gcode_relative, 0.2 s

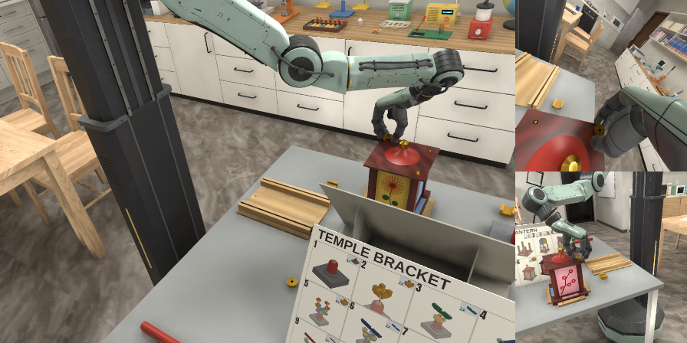R 519 359 197, 0 0 -100, -90 43 0, 21, tips 20 36 149, 31 78 151, 8 76 150, -13 48 79. Base. Camera 744 -626 824, -47 65 -60, 85 51 -11

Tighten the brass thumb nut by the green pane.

G91 G1 X0.0 Y0.0 Z0.0 A0.0 B0.0 C0.0 S18.0
M100 (thumb) 0.0 3.4 0.6
